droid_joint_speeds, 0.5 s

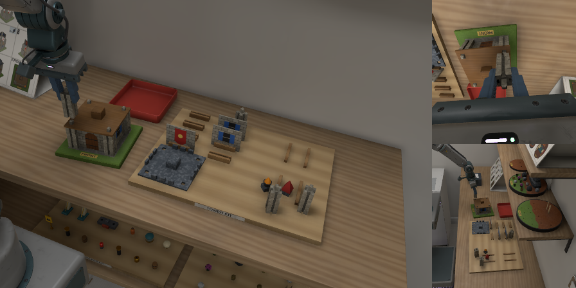R joints -36 9 -21 126 3 33 4, 461 111 165, 21 3 -98, -16 99 0, 23. Torso joints 533. Camera -166 -442 685, 75 22 -63, 35 -93 9

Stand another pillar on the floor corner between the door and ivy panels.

[0.00, 0.02, 0.01, 0.02, 0.01, -0.04, 0.01, 1.00, 0.000]
